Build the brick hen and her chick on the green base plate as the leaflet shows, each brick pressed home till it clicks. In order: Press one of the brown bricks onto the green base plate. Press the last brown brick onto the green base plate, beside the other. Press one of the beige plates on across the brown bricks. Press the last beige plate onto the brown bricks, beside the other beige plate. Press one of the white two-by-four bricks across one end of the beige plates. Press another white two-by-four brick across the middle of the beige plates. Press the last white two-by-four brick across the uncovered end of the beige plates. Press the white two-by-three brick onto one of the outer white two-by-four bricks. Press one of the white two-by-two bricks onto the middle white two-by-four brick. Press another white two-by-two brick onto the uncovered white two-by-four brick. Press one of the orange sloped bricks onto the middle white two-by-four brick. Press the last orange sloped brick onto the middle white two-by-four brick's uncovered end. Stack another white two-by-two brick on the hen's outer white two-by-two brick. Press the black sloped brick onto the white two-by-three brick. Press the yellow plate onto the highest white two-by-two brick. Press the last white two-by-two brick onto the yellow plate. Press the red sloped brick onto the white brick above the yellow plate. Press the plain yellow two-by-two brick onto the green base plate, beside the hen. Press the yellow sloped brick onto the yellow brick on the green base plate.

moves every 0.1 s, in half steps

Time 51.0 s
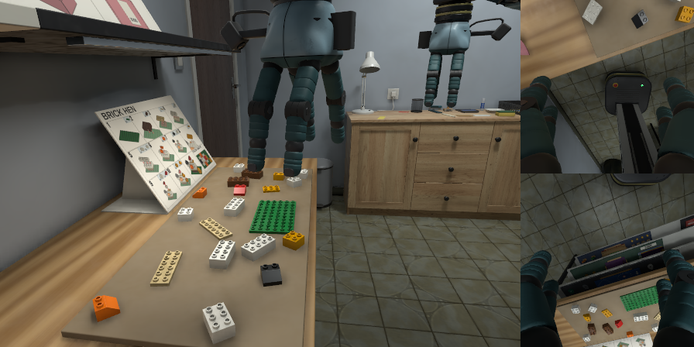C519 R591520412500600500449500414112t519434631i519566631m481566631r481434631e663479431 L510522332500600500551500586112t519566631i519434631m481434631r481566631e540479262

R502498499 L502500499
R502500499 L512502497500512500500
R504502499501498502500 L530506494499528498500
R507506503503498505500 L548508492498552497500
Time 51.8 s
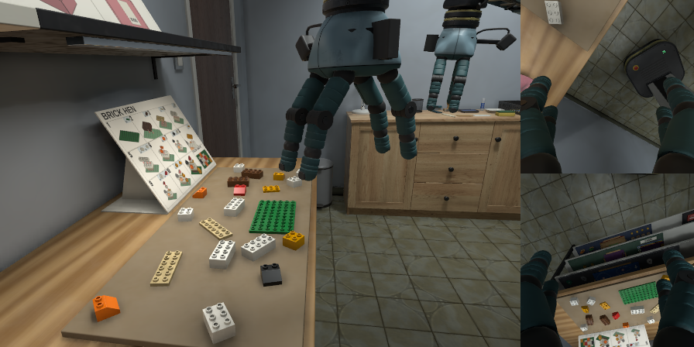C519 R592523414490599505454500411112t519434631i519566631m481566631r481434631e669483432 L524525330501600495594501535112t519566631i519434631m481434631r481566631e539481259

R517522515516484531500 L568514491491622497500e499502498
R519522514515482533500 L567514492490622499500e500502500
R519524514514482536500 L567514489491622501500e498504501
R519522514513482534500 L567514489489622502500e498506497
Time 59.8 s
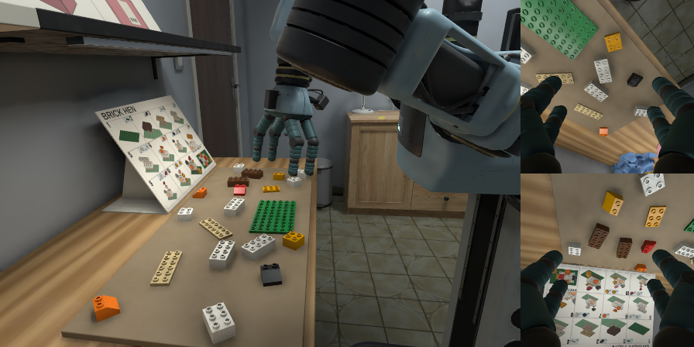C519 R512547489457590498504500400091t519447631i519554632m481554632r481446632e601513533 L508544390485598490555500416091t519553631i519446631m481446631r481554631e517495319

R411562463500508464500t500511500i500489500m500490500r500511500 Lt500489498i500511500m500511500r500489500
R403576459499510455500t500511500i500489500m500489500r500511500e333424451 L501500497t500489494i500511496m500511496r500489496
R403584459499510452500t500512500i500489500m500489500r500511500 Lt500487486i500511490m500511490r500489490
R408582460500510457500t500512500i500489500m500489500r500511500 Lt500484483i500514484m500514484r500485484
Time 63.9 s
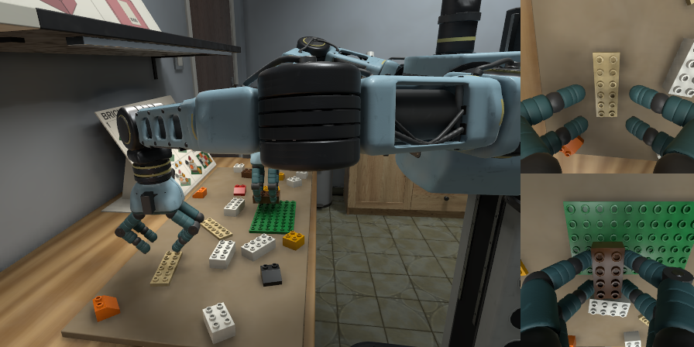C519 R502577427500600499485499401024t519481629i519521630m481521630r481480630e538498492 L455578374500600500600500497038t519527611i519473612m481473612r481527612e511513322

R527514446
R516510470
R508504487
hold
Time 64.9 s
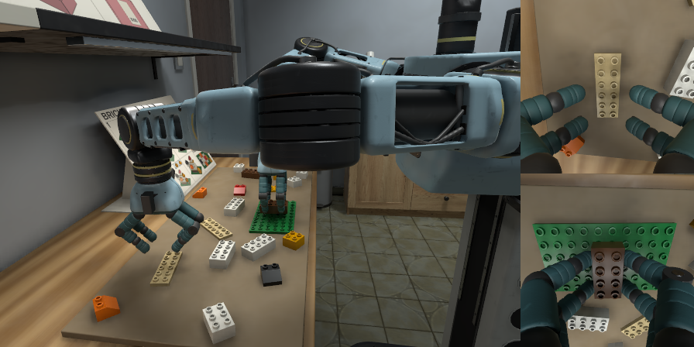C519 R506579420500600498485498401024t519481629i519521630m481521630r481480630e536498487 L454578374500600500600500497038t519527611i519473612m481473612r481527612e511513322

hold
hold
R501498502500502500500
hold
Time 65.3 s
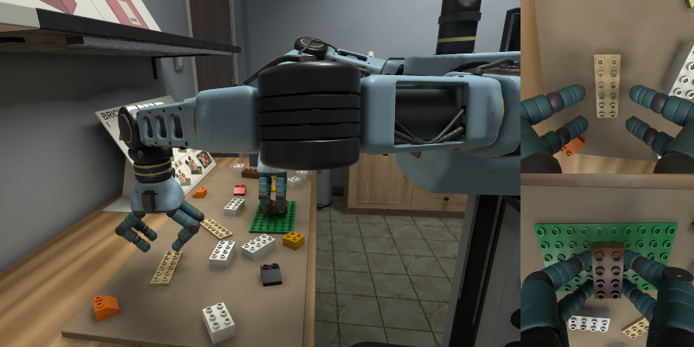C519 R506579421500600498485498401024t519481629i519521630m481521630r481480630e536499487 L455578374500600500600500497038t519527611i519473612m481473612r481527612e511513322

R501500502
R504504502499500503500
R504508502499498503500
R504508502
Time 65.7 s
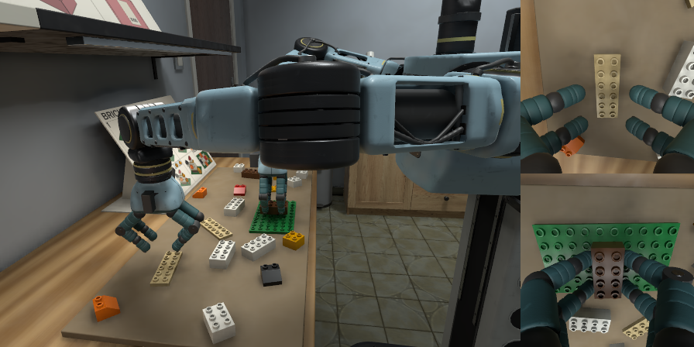C519 R506580421499600498485498401024t519481629i519521630m481521630r481480630e536499487 L455578374500600500600500497038t519527611i519473612m481473612r481527612e511513322

R503508501
R503506501
R503510501
R501514502
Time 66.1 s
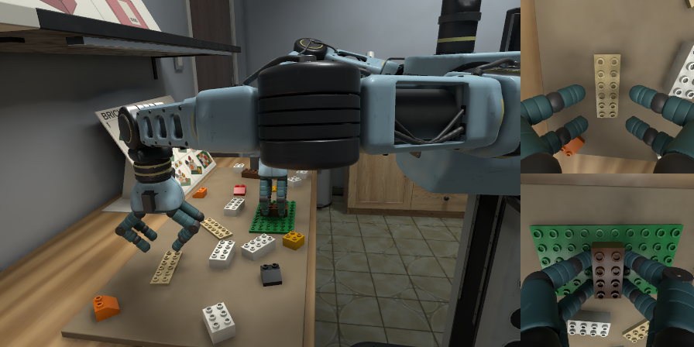C519 R506581421499600498485498401024t519481629i519521630m481521630r481480630e536499487 L455577374500600500600500497038t519527611i519473612m481473612r481527612e511513322

R501520502
R501528502
R501530502
Rt500536477i500449455m500449456r500550456
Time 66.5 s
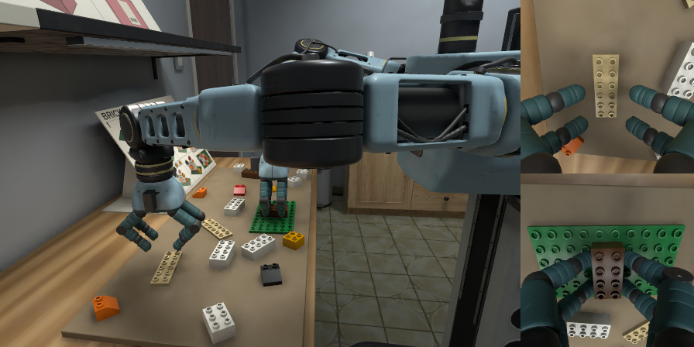C519 R506582421498600498485498401024t519481629i519521630m481521630r481480630e536500487 L455577374500600500600500497038t519527611i519473612m481473612r481527612e511513323

Rt500537476i500448453m500448453r500551454
Rt500538475i500448452m500448452r500551453
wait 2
R501530502
R501532502
R501534502
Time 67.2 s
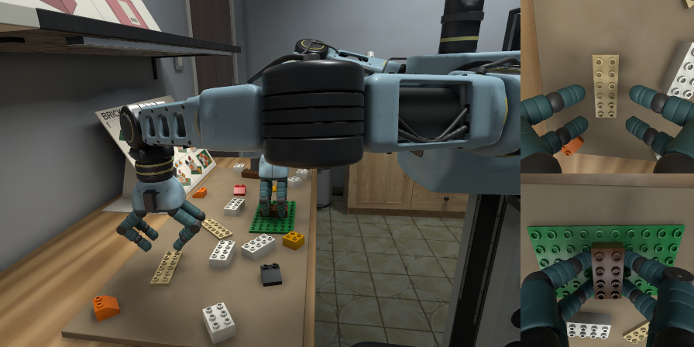C519 R506582421498600498485497401024t519481629i519521630m481521630r481481630e536500487 L455577374500600500600500497038t519527611i519473612m481473612r481527612e511514323

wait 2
R501536502
R501538502
R501540502
L497502499
R497502499500500500500
hold
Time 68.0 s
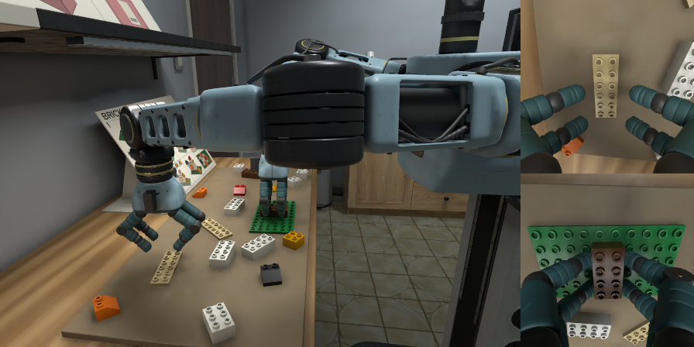C519 R506582421499600498485498401024t519481629i519521630m481521630r481481629e536500487 L455578374500600500600500497038t519527611i519473612m481473612r481527612e511514323

L498500501
hold
hold
R503498501
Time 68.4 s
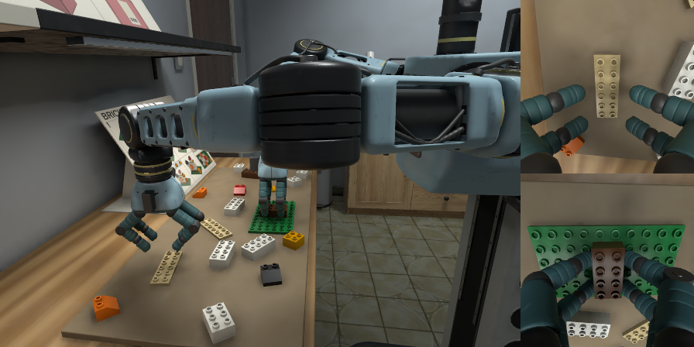C519 R505582421498600498485498401024t519481629i519521630m481521630r481481629e536500487 L455577374500600500600500497038t519527611i519473612m481473612r481527612e511513323

hold
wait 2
Rt500532481i500452464m500453464r500546465
R503502501t500513495i500478491m500478491r500521491
R501504502t500499500i500501500m500501500r500499500
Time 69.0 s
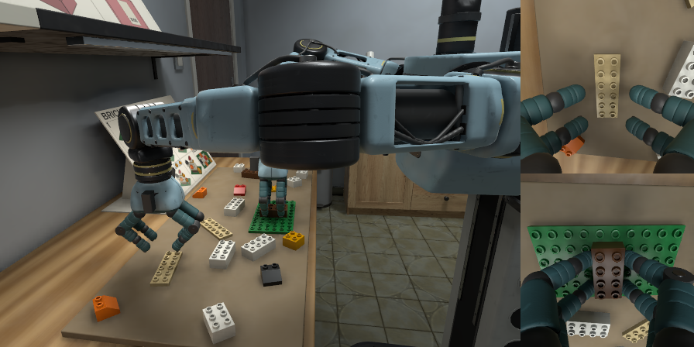C519 R506582421498600498485498401025t519481629i519521630m481521630r481480630e536500487 L455577374500600500600500497038t519527611i519473612m481473612r481527612e511513322

Rt500497500i500503500m500503500r500497500
Rt500497500i500503500m500503500r500497500
R501504502i500502500m500502500
hold
Rr500498500
Rt500499500
R502502503i500502500
R502500503
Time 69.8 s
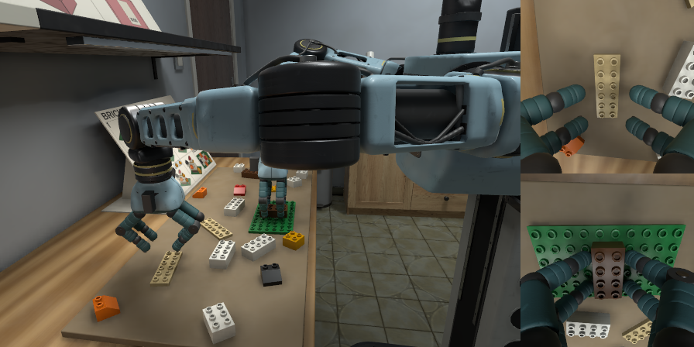C519 R505582421498600498485498401032t519477629i519525630m481525630r481477629e536500487 L455578374500600500600500497038t519527611i519473612m481473612r481527612e511513323

Rt500499501r500498501
R503496501
R503488501
R503478501i500499500
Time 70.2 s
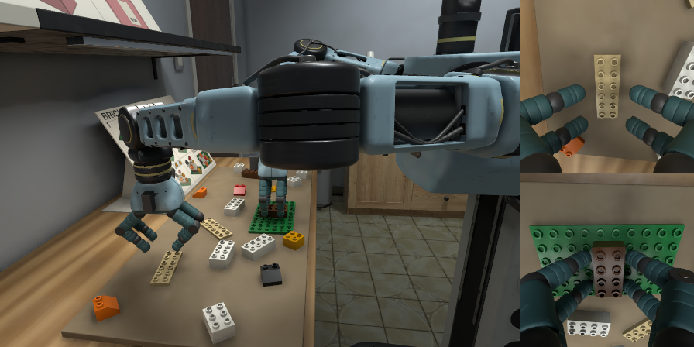C519 R505581421498600498485498401034t519476630i519526630m481525630r481475630e536499487 L454578374500600500600500497038t519527611i519473612m481473612r481527612e511513323

R501472502t500499500i500500501m500501500r500499500
R503470501
R503480501t500498501i500501501m500502501r500498501
R503490501t500498501i500501500
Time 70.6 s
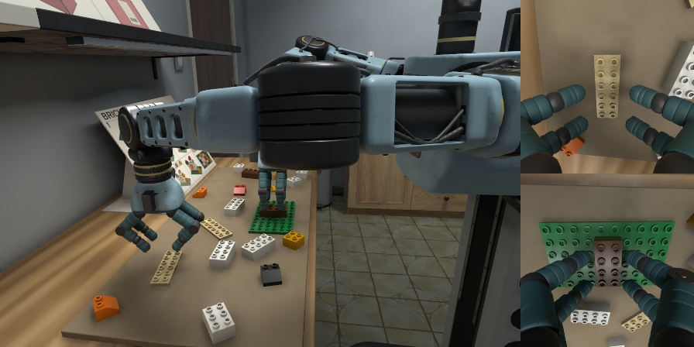C519 R506577421498600498485498401036t519475630i519526631m481526631r481474630e537497488 L455578374500600500600500497038t519527611i519473612m481473612r481527612e511513323

Rt500497501i500502500r500498501
Rm500501500
Rr500499500
Rt500504500i500496500m500495500r500505500
R503496501502500499500t500511500i500488500m500488500r500512500
R503494501505500497500t500511500m500488500
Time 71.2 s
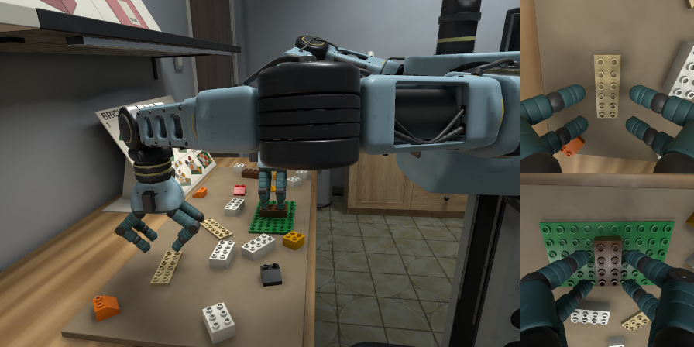C519 R506576421499600498485498401032t519476631i519524631m481524631r481476631e537497488 L455578374500600500600500497038t519527611i519473612m481473612r481527612e511513323

Rt500511500i500488500m500488500r500512500
Rt500503499i500495498m500494498r500506498
R503500501t500516493i500475488m500474487r500526487
R501502502t500503500i500496499m500496499r500503499
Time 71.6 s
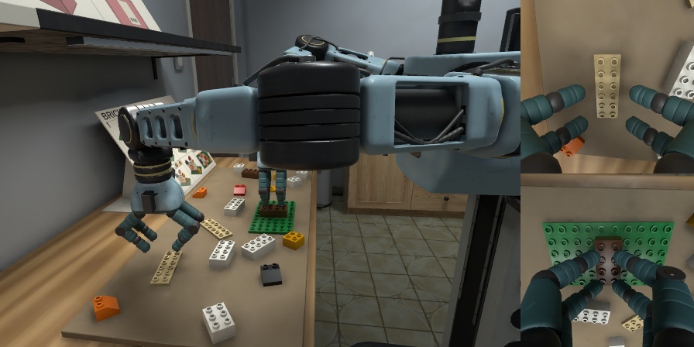C519 R506576421500600500485500401008t519487629i519511629m481510629r481490629e537497487 L455578374500600500600500497038t519527611i519473612m481473612r481527612e511513323

R501504502t500515494i500477489m500477488r500523488
R501504502t500496504i500506505m500505504r500495504
R503504501t500500501i500499501m500497500r500503500
Rt500499501i500502502m500500501r500500501
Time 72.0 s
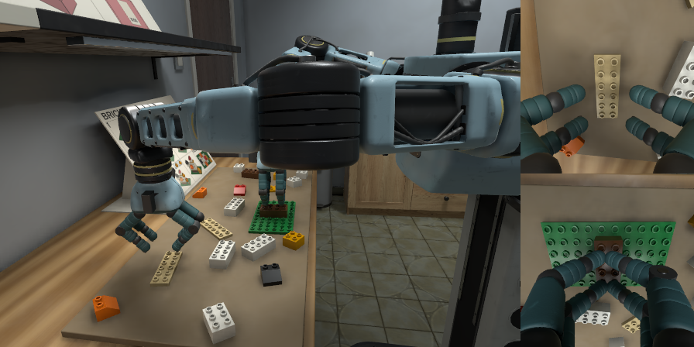C519 R505577421500600500485500401000t519490630i519506629m481507630r481493629e536497487 L455578374500600500600500497038t519527611i519473612m481473612r481527612e511513323

R504504502t500499501i500504502m500503502r500497502
Ri500505502
R503504501m500503501
R503506501
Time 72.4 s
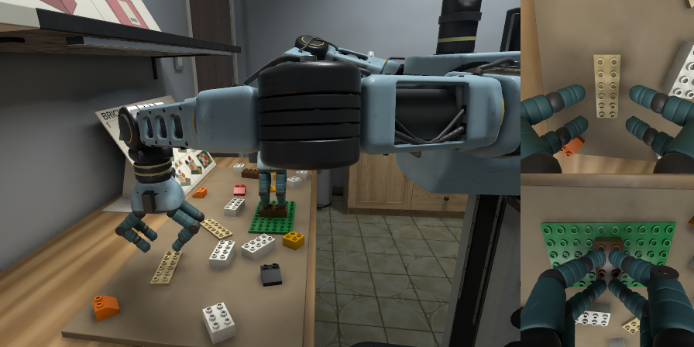C519 R506577421500600500485500401003t519491630i519509630m481509631r481491631e536498487 L455578374500600500600500497038t519527611i519473612m481473612r481527612e511513323

R501508502t500498501m500502500r500498500
R500510500i500502501
R500514500500502500500t500497501m500502500
R500518500m500502501r500497501
R500522500
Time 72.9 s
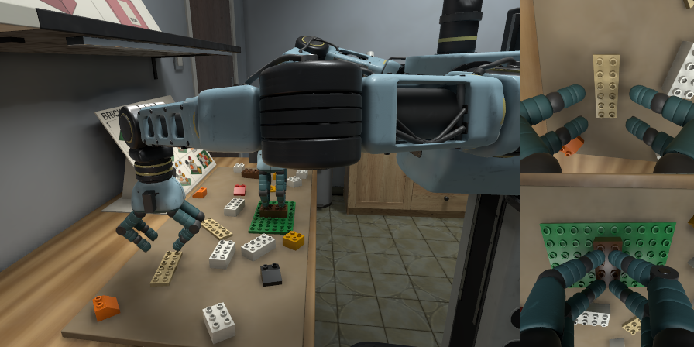C519 R506577421500600500485500401003t519490630i519509630m481509630r481490630e536498486 L455577374500600500600500497038t519527611i519473612m481473612r481527612e511513323

R500526500t499497502i500503502m500503502
Rt499500500i500498500m500499500r500502500
R501528502t500505498i500492496m500492496r500509496
Rt500510496i500485493m500485493r500516493
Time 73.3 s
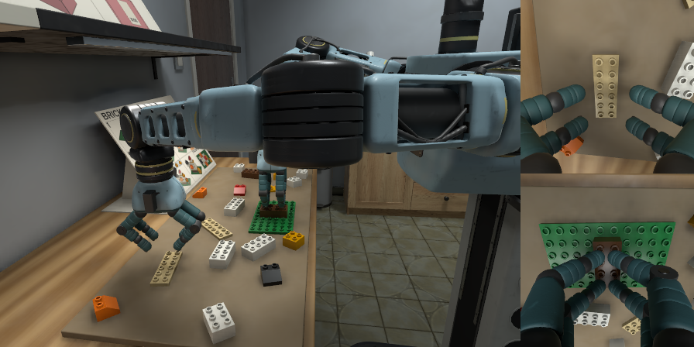C519 R506577420500600500484500401000t519491630i519507629m481508630r481492630e536498486 L455577374500600500600500497038t519527611i519473612m481473612r481527612e511514323

R501526502t500511496i500484492m500483492r500517492
Rt500513494i500481489m500480489r500520489
R501520497t500513494i500479487m500478487r500520488
R502508499t500503499i500491494m500490494r500509495
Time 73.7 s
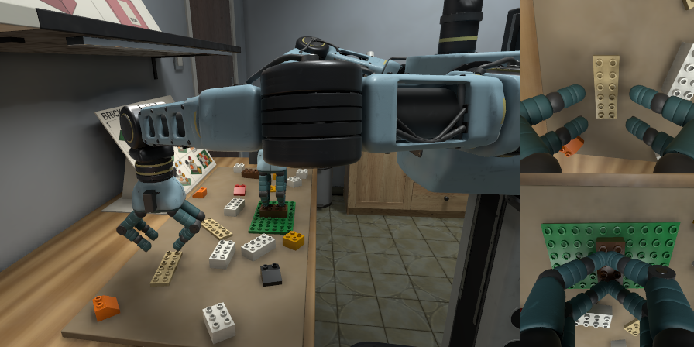C519 R506578421500600501485501401000t519494627i519504628m481506629r481495627e536498486 L455577375500600500600500497038t519527611i519473612m481473612r481527612e511514323

R501492502t500480504i500518503m500516503r500482504
R501474509t500462504i500539503m500538503r500461504
R499460520498496501500t500460503i500541503m500541503r500459503
R496458548498484501500t500474500
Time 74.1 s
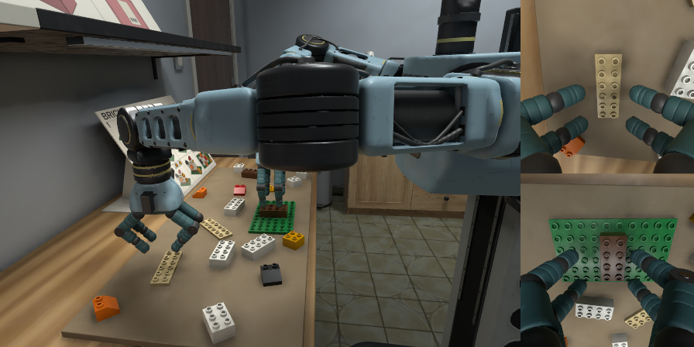C519 R505574423500600500486500401063t519458632i519537632m481537632r481462632e537497488 L454578374500600500600500497038t519527611i519473612m481473612r481527612e511514323

R490470579500470500500t500490499r500485499
R481484611500452500500
R475494632500434500500
R473500643500420500500
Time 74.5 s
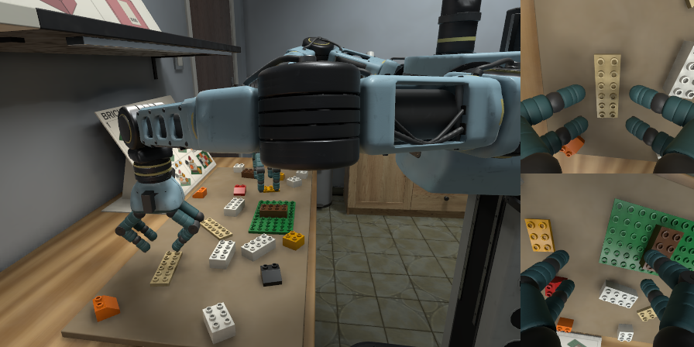C519 R501571442500600499517499401077t519453631i519546631m481547631r481453631e544497501 L454578374500600500600500497038t519527611i519473612m481473612r481527612e511513323

R475504646502410499500
R476506648503406501500
R475506646503406501500
R474508642501412502500
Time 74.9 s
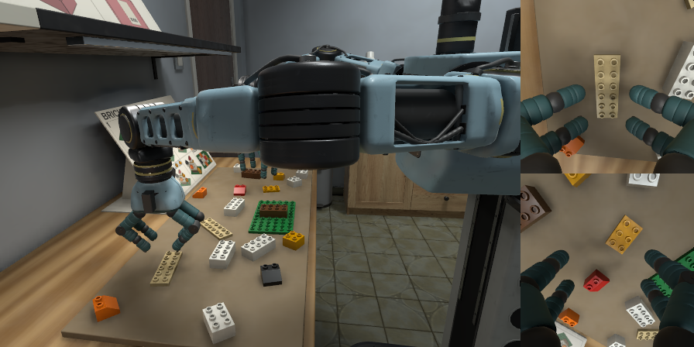C519 R496571468500600499567499426078t519453631i519546631m481547631r481453631e554503515 L455578374500600500600500497038t519527611i519473612m481473612r481527612e511513322

R476508634501422502500e542518537
R479506617503438501500
R483504600503452501500
R486502579503468501500
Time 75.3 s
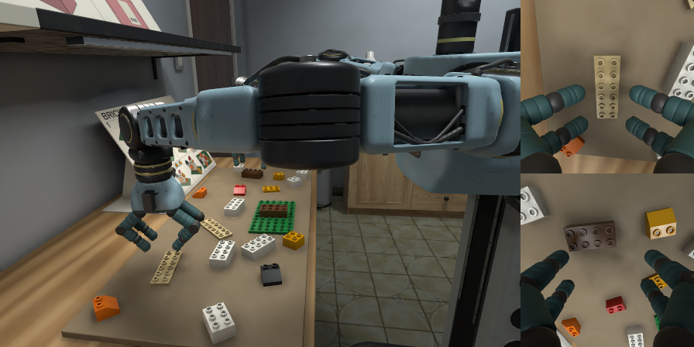C519 R492573488501600499589499455078t519453631i519546631m481547631r481453631e560506520 L455578374500600500600500497038t519527611i519473612m481473612r481527612e511513322

R489502560501480502500
R494500535
R498500516
hold
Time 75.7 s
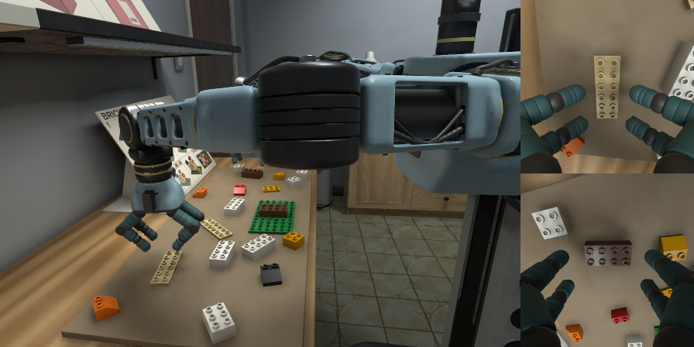C519 R491573494500600499592500461078t519453631i519546631m481547631r481453631e562507522 L455578374500600500600500497038t519527611i519473612m481473612r481527612e511513322

hold
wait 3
R502498496
hold
hold
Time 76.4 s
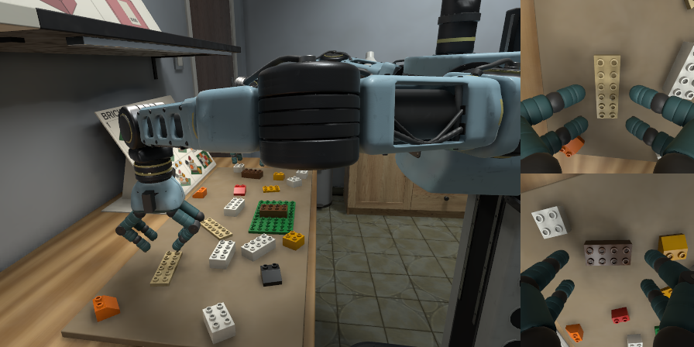C519 R491573494500600499592500460078t519453631i519546631m481547631r481453631e562507522 L455578374500600500600500497038t519527611i519473612m481473612r481527612e511513323

hold
R499508488
R496520479500498500500
R494536477
R496544483
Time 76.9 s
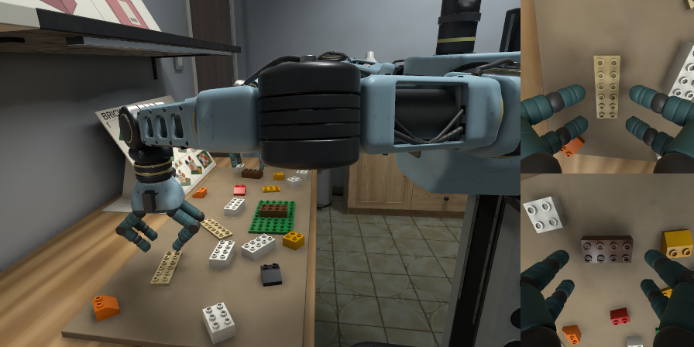C519 R490576491500600500592500461078t519453631i519546631m481547631r481453631e560508521 L455578374500600500600500497038t519527611i519473612m481473612r481527612e511513323

R499544491
R501536497501500502500
R502524499
hold
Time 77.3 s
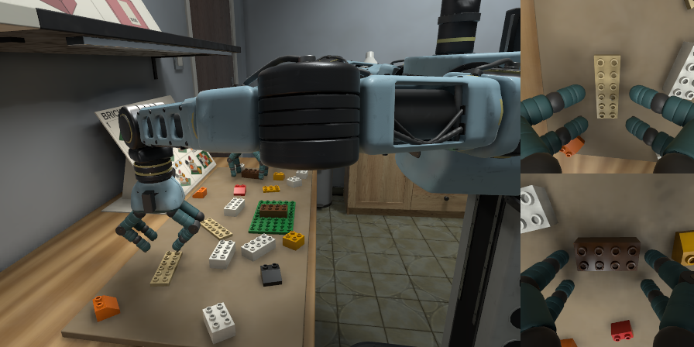C519 R490583490500600500592500461078t519453631i519546631m481547631r481453631e558510520 L455578374500600500600500497038t519527611i519473612m481473612r481527612e511513323

hold
hold
R503498501t500506500i500494500m500495500r500506500
Rt500512500i500488500m500489500r500512500
Ri500488500m500489500
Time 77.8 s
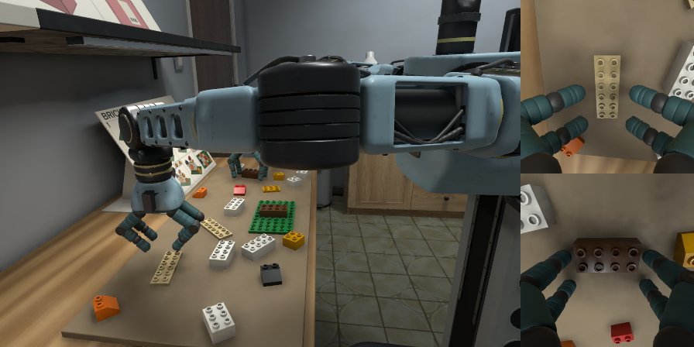C519 R490583490500600500592500461068t519458631i519542631m481543631r481457631e558510520 L455578374500600500600500497038t519527611i519473612m481473612r481527612e511513323

Rt500512500i500488500m500489500r500511500
Rt500499500i500501500m500488500r500512500
Ri500501500m500488500r500511500
Rt500518496i500471494m500475493r500525493
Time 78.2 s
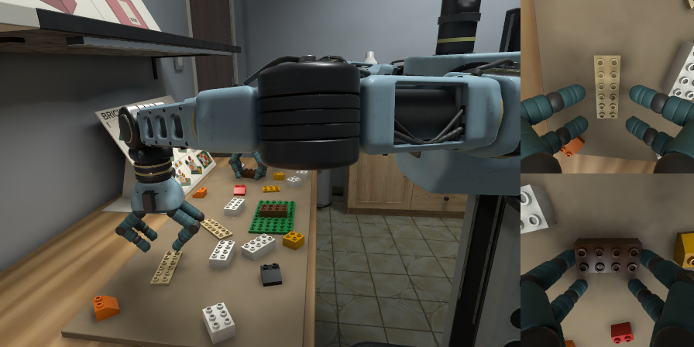C519 R490583490500600500592500461062t519461631i519540631m481530632r481471631e558510520 L455578374500600500600500497038t519527611i519473612m481473612r481527612e511513323

Rt500537487i500446477m500455476r500544476
R502496499t500548476i500436456m500448458r500552457
R503478493t500546478i500436456m500463469r500537468
R505460482t499549475i500433451m500468472r500532472
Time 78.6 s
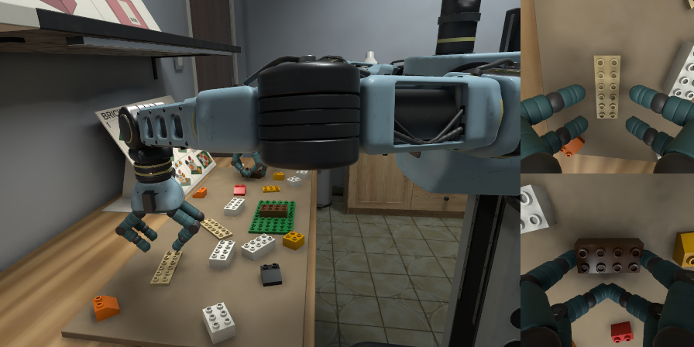C519 R490582490500600500592500461056t520466630i519538631m481505622r481496622e558510520 L455578374500600500600500497038t519527611i519473612m481473612r481527612e511513323

R508448451500498500500m500468473
R512450417500496500500e478472478
R516454384499492498500e465470466
R520460364499490498500e456470455
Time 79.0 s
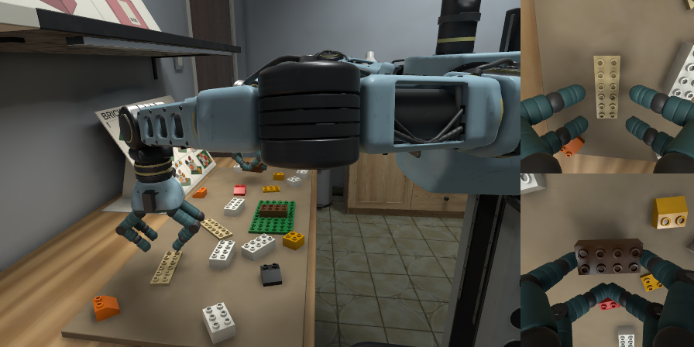C519 R491574478500600500593500463056t517466630i519538631m481505624r481496623e556505517 L455578374500600500600500497038t519527611i519473612m481473612r481527612e511513323

R522466353499488498500t501548476i500434453
R524472349499486498500
R525478346499484498500t501547477i500434454m500469473r500531473
R524484345499484498500
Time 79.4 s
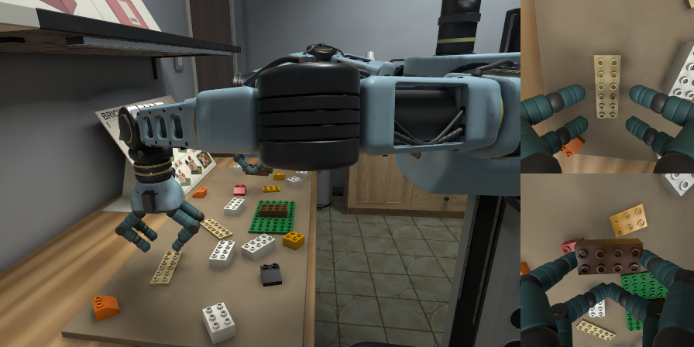C519 R495569452501600501596499471056t518466630i519538631m481505624r481496623e547501507 L455578374500600500600500497038t519527611i519473612m481473612r481527612e511514323

R524492345499486498500
R524500345497486499500t501547478i500435455r500530474
R524512352497486499500
R522522360497488499500m500470474e456508395
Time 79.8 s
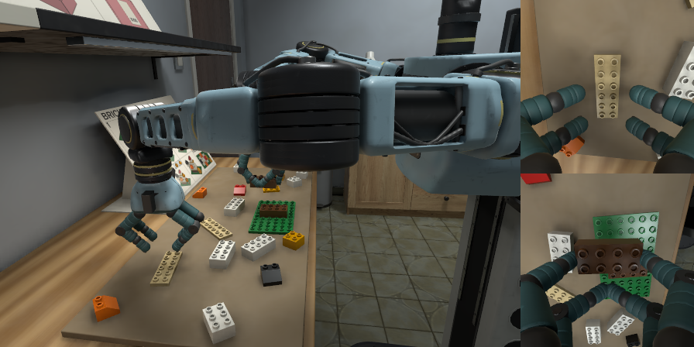C519 R499568425502600501598499479056t518466630i519538631m481505624r481496623e537500490 L455578374500600500600500497038t519527611i519473612m481473612r481527612e511514323

R519534381497490499500
R516542405
R510548436497496499500
R508544461
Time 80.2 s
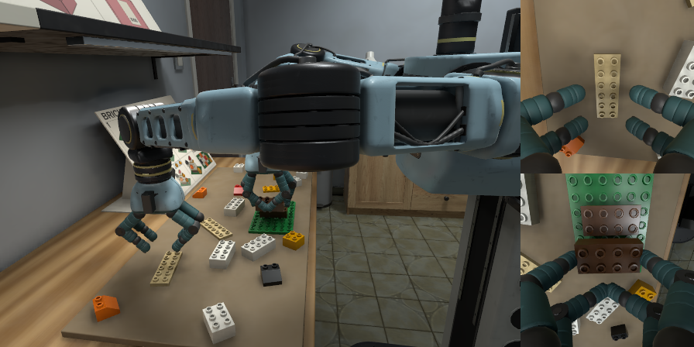C519 R502575407502600501599498484056t519466630i519538631m481505624r481496623e532503475 L455578374500600500600500497038t519527611i519473612m481473612r481527612e511514323

R505530482498498501500
hold
R502502499
hold
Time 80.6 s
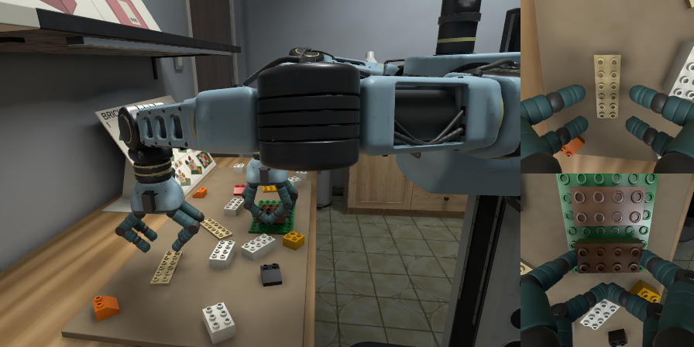C519 R503579404502600500599498485056t519466630i519538631m481505624r481496623e531505473 L455578374500600500600500497038t519527611i519473612m481473612r481527612e511514323

hold
hold
hold
R502500503
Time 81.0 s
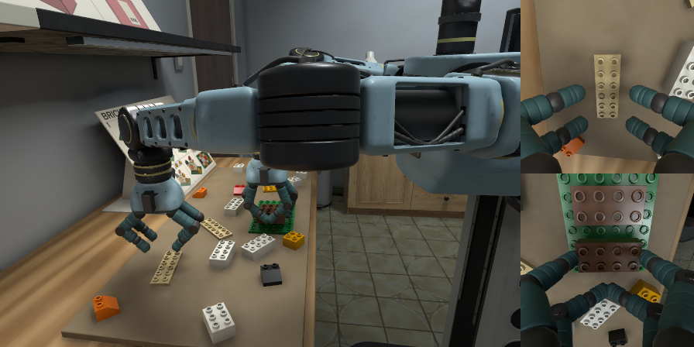C519 R502579404502600500599498485056t519466630i519538631m481505624r481496623e531505473 L454578374500600500600500497038t519527611i519473612m481473612r481527612e511514323

hold
R502498503
R502498503
hold
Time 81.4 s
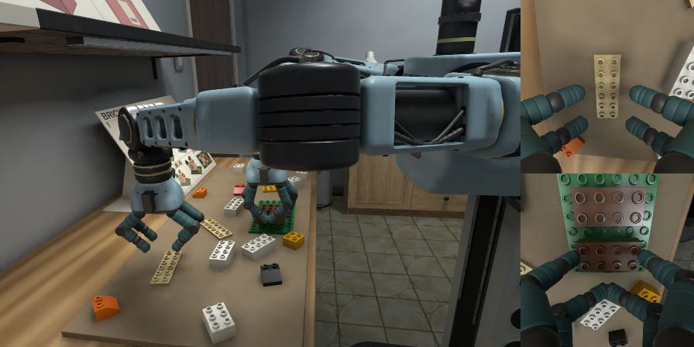C519 R502579405502600500599498485056t519466630i519538631m481505624r481496623e531505473 L455578374500600500600500497038t519527611i519473612m481473612r481527612e511514323

hold
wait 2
R505500511508502504500 L502516496
R506502520516502509500 L503534493
R506504520516502509500 L502550492
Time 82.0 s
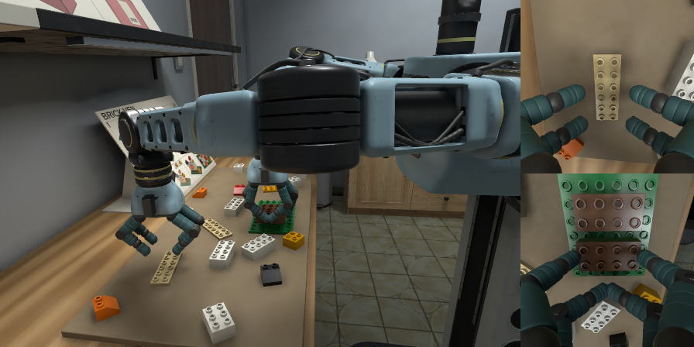C519 R503579406500600504599501484056t519466630i519538631m481505624r481496623e531504472 L455580374500600500600500497038t519527611i519473612m481473612r481527612e511515322

R505506511 L502554496
R502506503 L503548498
R501510502 L503538501
R502516503498500501500 L503522501
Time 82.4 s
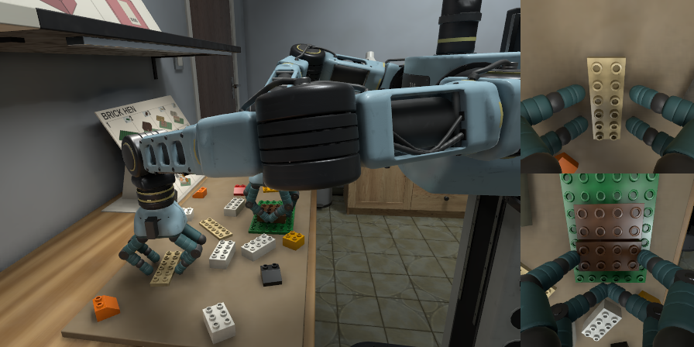C519 R503580407498600508599503484056t519466630i519538631m481505624r481496623e531503471 L455589373500600500600500497038t519527611i519473612m481473612r481527612e511518323

R502524503
R502530503497500502500
R501534502t500549476i500435455m500469473r500531473
R501532502497500502500t500550475i500435453m500468471r500532471 Lr500501501
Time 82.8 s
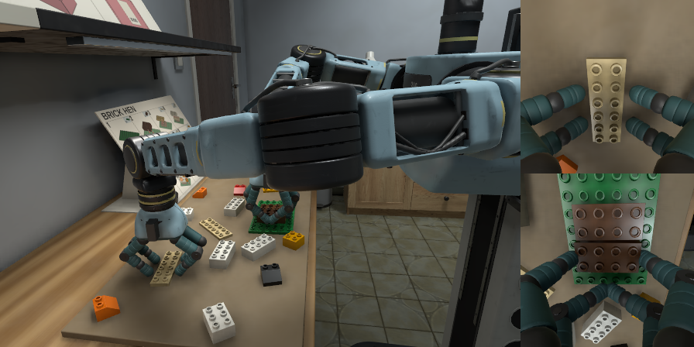C519 R503581407497600507599504484056t519465629i519537630m481505624r481496623e531504471 L455589373499600500600501497038t519527611i519473611m481473611r481527611e511519323

Lt500501501
hold
hold
R502506503496498501500
R503494505497496499500
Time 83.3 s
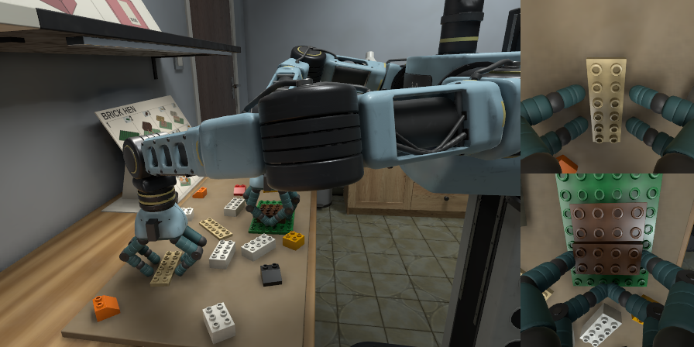C519 R503582407498600507599504484056t519464628i519536630m481505624r481496623e531505471 L455589373499600500600501497038t519527611i519473611m481473611r481527611e511519323

R503492505
Lm500499501
Lr500502502
R501500502498500501500 Li500499501
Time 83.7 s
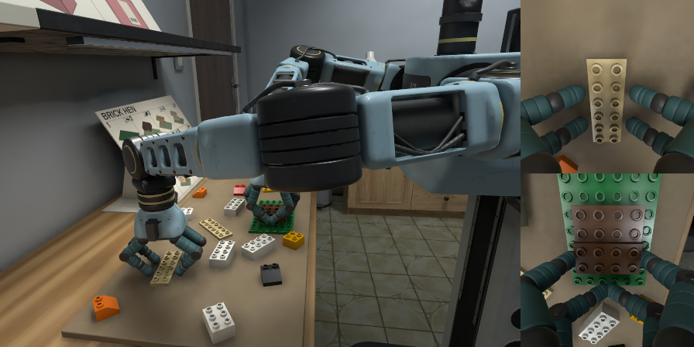C519 R503581408498600506599503486056t519465628i519537630m481505624r481496623e531504473 L455589373500600500600500497038t519527611i519473611m481473611r481527611e511519323

R500508500
R500514500498500501500 Lt500502502
R500520500497500499500
R501522502496500501500
